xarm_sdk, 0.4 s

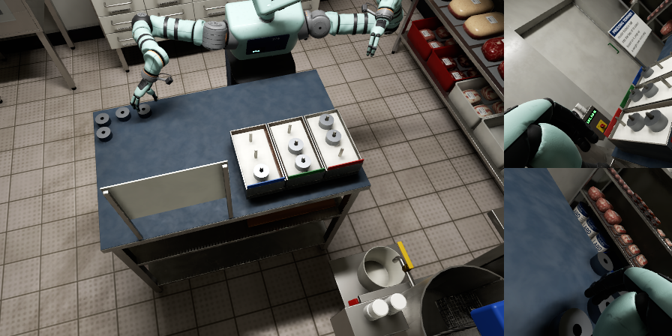R 379 -550 919, 1 0 -100, 43 -90 0, 69, tips 12 -2 104, 18 80 106, 4 80 105. L 471 310 1117, 38 -21 -90, -78 45 -44, 24, tips 12 -21 105, 18 -57 105, 4 -57 105. Base. Camera 1411 -333 2075, -49 10 -87, 20 98 0
right.set_servo_cartesian([379.0, -550.3, 918.9, 179.9, -0.4, 25.2])
right.set_gripper_position(729)
right.move_thumb(12.3, -1.6, 104.4)
right.move_index(17.8, 80.1, 105.6)
right.move_middle(3.9, 80.1, 104.9)
left.set_servo_cartesian([470.6, 310.2, 1117.1, -154.1, 0.3, -120.1])
left.set_gripper_position(249)
left.move_thumb(12.3, -21.0, 104.7)
left.move_index(17.6, -57.1, 105.3)
left.move_middle(3.6, -57.3, 105.2)
base.move(0.0, 0.0, 0.0)

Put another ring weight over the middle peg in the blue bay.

right.set_servo_cartesian([367.2, -573.2, 885.7, 179.9, -0.3, 24.7])
right.set_gripper_position(714)
right.move_thumb(12.3, -0.6, 104.4)
right.move_index(17.8, 79.3, 105.6)
right.move_middle(3.9, 79.1, 104.9)
left.set_servo_cartesian([470.7, 310.2, 1117.2, -154.1, 0.3, -120.1])
left.move_thumb(12.6, -21.7, 105.0)
left.move_index(17.5, -56.9, 105.3)
left.move_middle(3.6, -57.3, 105.1)
base.move(0.1, 0.1, 0.0)
